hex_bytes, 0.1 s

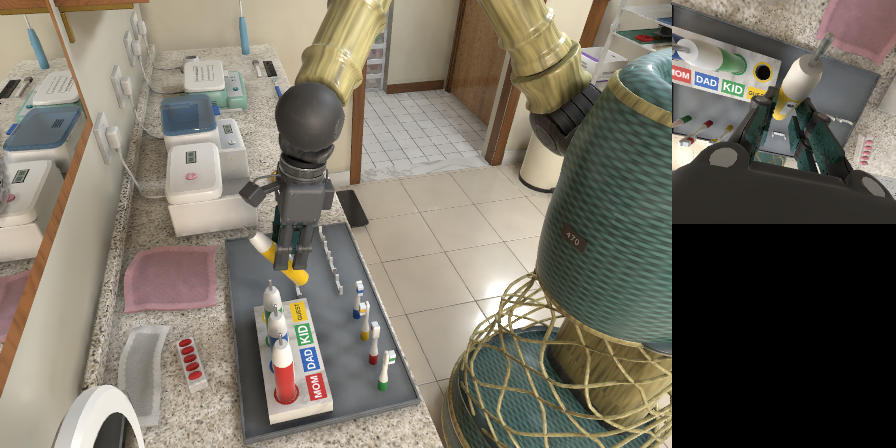R -68 493 530, -16 99 -3, -23 -1 97, 25. Camera 1428, 1 63 77, 100 -1 0

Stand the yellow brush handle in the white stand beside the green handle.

8307927FD80494F804FF5
